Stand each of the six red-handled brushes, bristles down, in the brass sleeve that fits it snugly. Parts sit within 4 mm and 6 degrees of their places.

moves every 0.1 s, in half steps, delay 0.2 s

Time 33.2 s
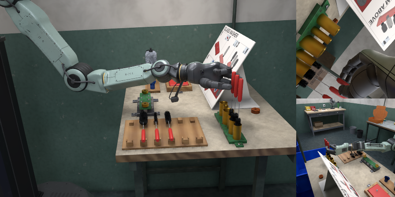C522 R562583478548499412588498548017t519537648i531573650m508574650r486552568e425588534

R491500515i500501500r500499506
R481502528503500500500m500499499r500498505
R457500533513502503500r500498504
R435500528523504503500
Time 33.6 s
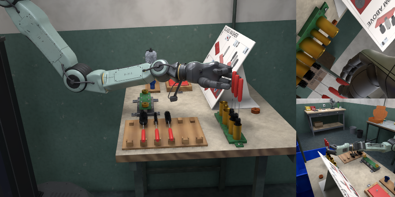C522 R561583481548499412588498548019t519538648i531575650m508576650r486550576e424589535

R430504509529504505500
R433504489534506506500r500500501
R436504481536506505500
R438508479538506507500
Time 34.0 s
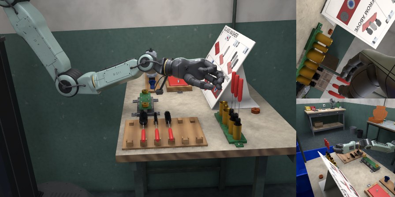C522 R547584485546517413589492545018t519538648i531575650m508575649r486548579e414595538

R438508479538506507500
R439508478536506505500
R442512477536506505500
R443514476538506507500
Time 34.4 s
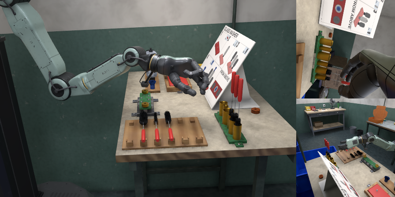C522 R533587481542543420591484539018t519538648i531575650m508575649r486548580e407598537

R444516474537506508500
R447516474537506508500
R448518472538506507500
R448520472538506507500
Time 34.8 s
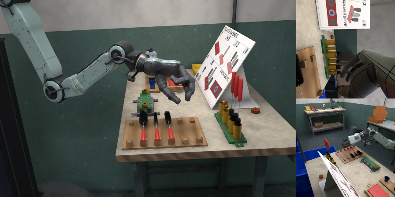C522 R520592477536566434593479530018t519538648i531575650m508575649r486548580e403599533

R448520472538506507500
R448520472537506508500
R448520472537506508500
R449522471536506505500
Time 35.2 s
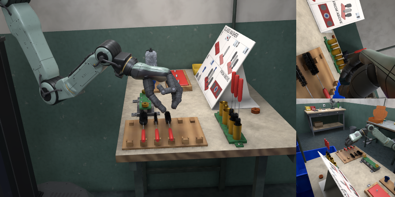C522 R510596472532581451595476522018t519538648i531575650m508575649r486548580e401599528

R449522471536506505500
R450522474537504508500
R450520474535504507500
R454520474534506506500
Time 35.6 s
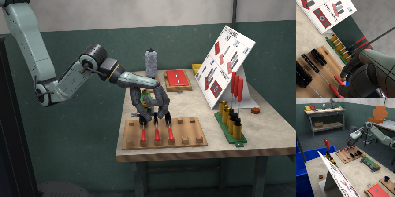C522 R496602467525594478597476510018t519538648i531575650m508575649r486548580e398598522

R466516481525504504500
R480510490515502504500
R491504495
R497500500502500501500
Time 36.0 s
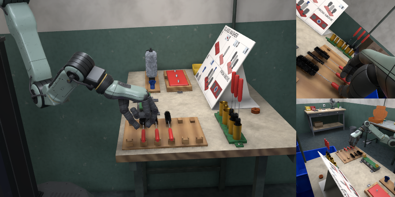C522 R487606463522598498598478502018t519538648i531575650m508575649r486548580e396597516

R500500500
hold
R500502500
R503514500
R506526499
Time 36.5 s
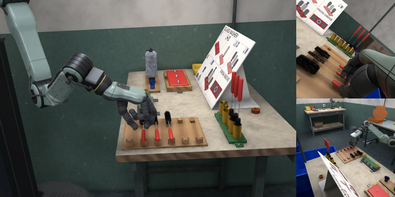C522 R487606463521598500598479502018t519538648i531575650m508575649r486548580e396596515

R507530501
R507528501i500499500m500499500
R504518501t500503500i500496500m500496500
R502510501i500496500
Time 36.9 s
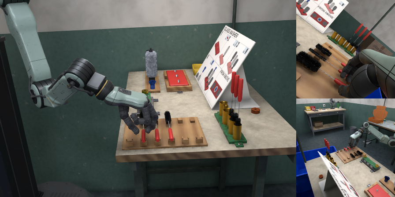C522 R488611463521598500598479502018t519538648i531575650m508575649r486548580e396597516

Rt500503500i500496500m500496500
R500500500t500503500
Rt500501500i500499500m499500500
Rt500504499i499498499m499499499r500500498
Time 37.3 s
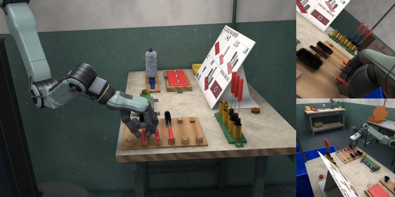C522 R488614463521598500598479502012t520540648i531571650m508571649r486548580e395597517

R500496500t501508497i499496498m500497498r500500496
R500482500
R504462501497500500500t501508498i499496499m500496499r500500496
R521440499488498499500r500500497
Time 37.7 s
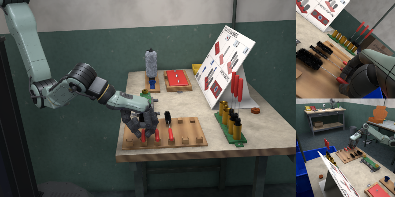C522 R488614463521598500598479502010t519541648i531570650m508570649r486548579e395597517

R538426499480496497500r500500497
R552430502472496496500r500501497
R559438503466494494500t501509498i500495499m500496499r500501497
R561444507465494493500r500501497
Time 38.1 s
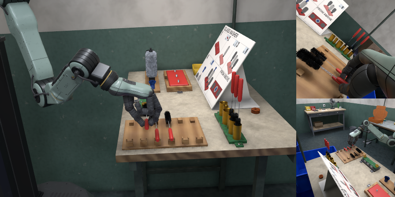C522 R493601462522597492597478505009t520542648i530570650m508570649r486548573e400595515

R561448509463494492500
R560454514463494492500r500501498
R559456518463494492500
R558458520462494493500t500508498i499497499r500502498
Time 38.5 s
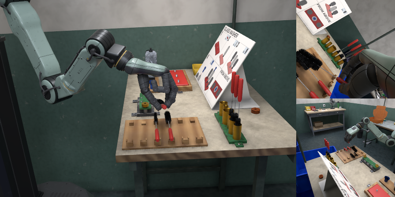C522 R507588462528591468596476515009t520542649i531569650m508570650r486550569e408592516

R557460521462494493500t500507498
R557464524463494492500m499497499
R556466526465494493500
R555470527465494493500t500506498
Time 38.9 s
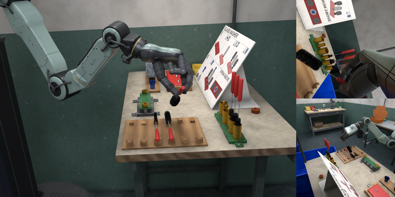C522 R520578465534576445594478527009t519542649i531569650m508569650r486552567e415591520

R555472530463494492500
R554476532462492493500
R553480533462492493500t501508498
R553484533463494492500t501509497m500496498
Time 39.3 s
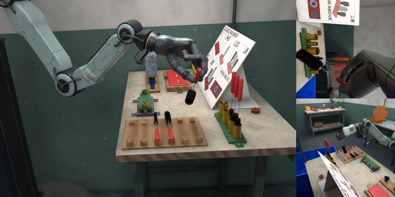C522 R533570471540557428591482536009t519541648i530569650m508569650r486552567e419590526

R554490534463494492500i499496498
R556496536463494492500t501510497i499495498m500495498
R556502536465492493500
R557510534465492493500
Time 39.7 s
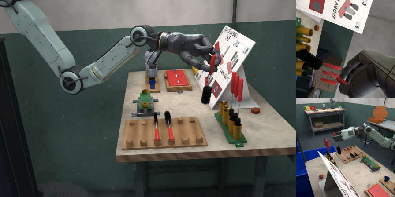C522 R545565478546532417589489545009t519542648i530569650m508569649r486552567e422589532

R554514532466494494500
R540516523475496496500
R525514517485496496500
R511508506
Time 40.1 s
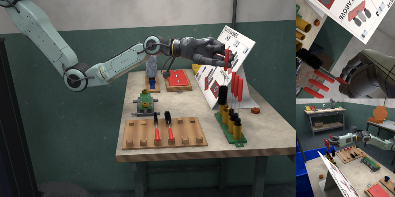C522 R558565485551507414586498551008t519542648i530569649m508569649r486552567e425588536

R502502501497498500500
hold
hold
R501508498
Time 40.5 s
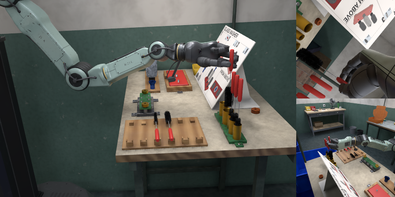C522 R562567488552500415585500552008t519542648i530569649m508569649r486552567e426588537

R501516498
R501520498
R500522500
R500528500
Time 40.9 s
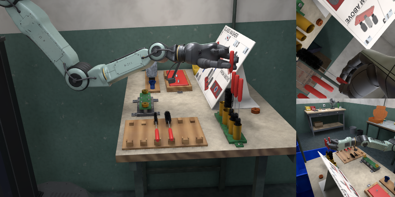C522 R562568487553500415585500553008t519542648i530569649m508569649r486552567e425588537

R502534501
R500542500
R499544502t500507498i500497499m500497498
R499536502t500503500i500499500m500499500
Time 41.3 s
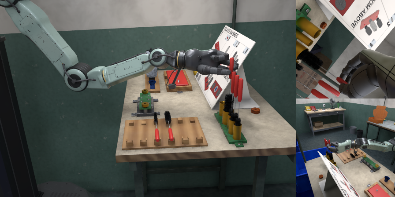C522 R562575487552500415585500552008t519542648i530569649m508569649r486552567e424589537

R500522500t500499500i500501500m500501500
R500510500
Ri500501500m500501500
Rt500499500i500501500m500501500
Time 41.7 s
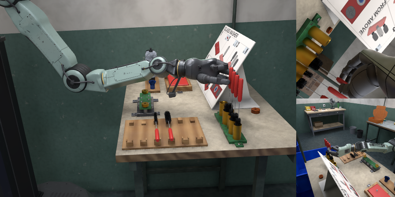C522 R562582487553500415585500553010t519540649i531570650m508570650r486552567e423590537

Rt500497500i500503500m500503500
hold
Rt500499500i500503500m500503500r500499504
Rr500497507
Rr500497508
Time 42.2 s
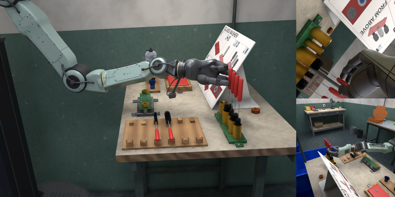C522 R562583487553500415585500553016t519538648i530573650m508573650r486552567e423590537

R499500504i500501500m500501500r500499506
R491500515r500500505
R476500527503500500500
R457500530512502501500t500499500r500500502
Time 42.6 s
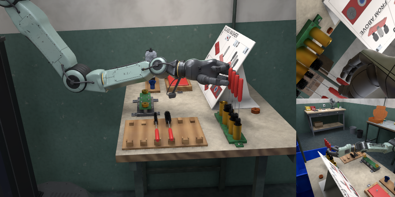C522 R562583488553500415585500553018t519538648i531574650m508575650r486549575e423590537

R440502522522506504500
R436504501531506506500
R439504483536506505500
R444506474536508505500
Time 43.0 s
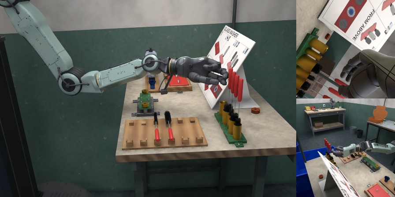C522 R553584493551509414586497551019t519537648i531575650m508575650r486549579e415594540

R445506473535508507500
R447508474535506507500
R450510474538506507500
R450512469538508507500
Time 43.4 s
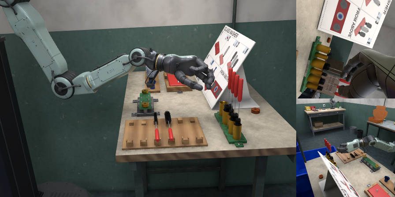C522 R540586489546534418588488545019t519537648i531575650m508575650r486549579e409597539

R455512467538508507500
R455514467537508508500
R456516466535508507500
R457518467536508505500
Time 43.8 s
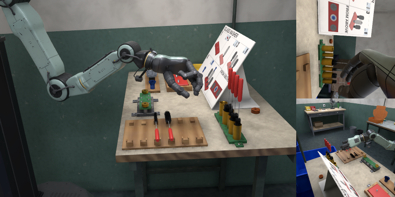C522 R528590484541558430591481537019t519537648i531575650m508575650r486549579e406598535

R459518468538506507500
R460520467537506508500
R459522465537506508500
R459520465537506508500
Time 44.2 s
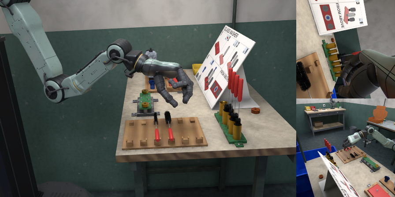C522 R518595477534577447594476526019t519537648i531575650m508575650r486549579e405598530

R460520467535506507500
R460522467535508507500
R460522467538508507500
R461522465535506507500
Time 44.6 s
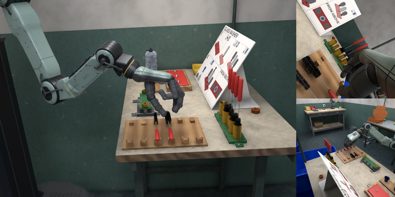C522 R510599472529590466596476517019t519537648i531575650m508575650r486549579e404596523

R465520467531504506500
R472516478525504504500
R483508487516504502500
R492502494
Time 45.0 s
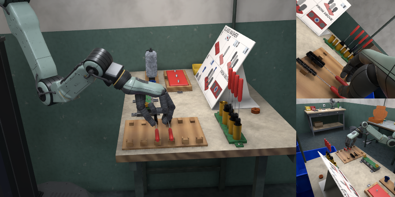C522 R500605464522597493597478505019t519537648i531575650m508575650r486549579e403594515

R498500499502500501500
hold
hold
R503514500
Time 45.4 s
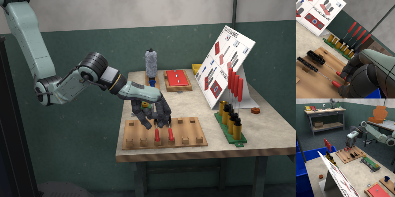C522 R498606463521598500598479502019t519537648i531575650m508575650r486549579e402594513

R506526499
R507532501
R507528501t500501500i500499500m500499500
R504520501t500505500i500496500m500495500
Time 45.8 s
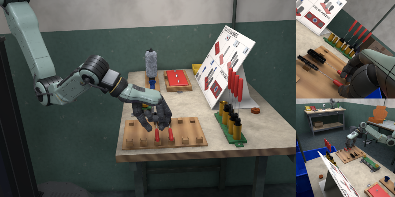C522 R498609463521598501598479502019t519537648i531575650m508575650r486549579e402594514

R502510501
Rt500504500i500496500m500496500
Ri500499500m500499500
Rt501505498i500498499m500498498r500500498
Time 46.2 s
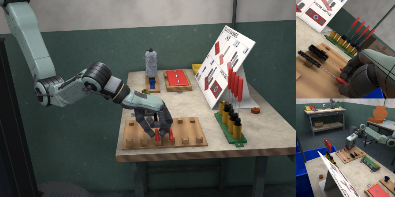C522 R499614463521598501598479502012t519540649i531572650m508571650r486549579e401594515

Rt501509497i499497499m500496498r500500496
R500498500
R500482500i499496499r500500497
R503464500497500500500r500500497
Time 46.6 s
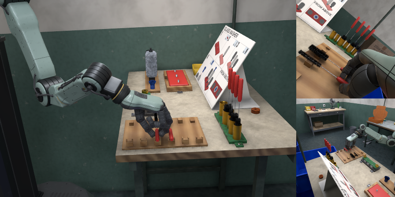C522 R499614463521598500598479502009t519542648i531571649m508570649r486549577e401594515

R517440501488498499500t501508498r500501497
R532426505480496497500r500501497
R544428509472494494500m499496499r500501497
R550436511468494493500
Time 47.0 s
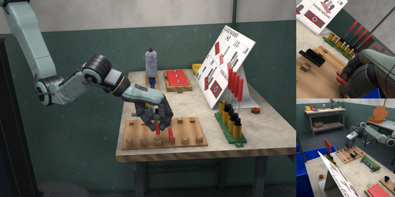C522 R501606463522598497598479503009t519542648i530570650m508570649r486549573e404593513

R552444515465494493500r500501497
R551450519463492492500
R550454521463492492500
R548456522463494492500
